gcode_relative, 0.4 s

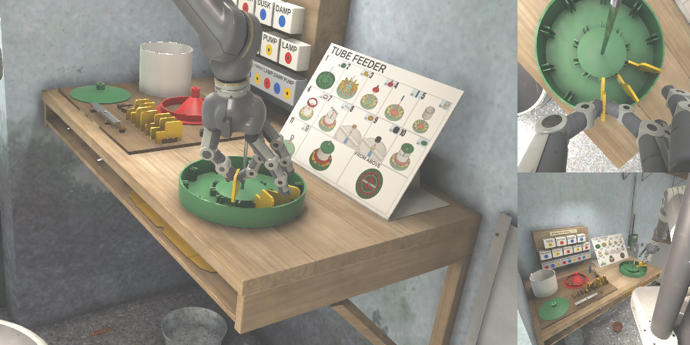R 686 -102 948, 10 25 -96, 99 -14 7, 0, tips 0 -12 175, 30 95 177, 0 10 178, -30 95 177. Camera 703 -1223 1433, 2 92 -40, 100 2 10

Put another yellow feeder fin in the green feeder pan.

G91 G1 X-0.1 Y-0.9 Z-17.4 A0.1 B-0.5 C0.0 S0.0
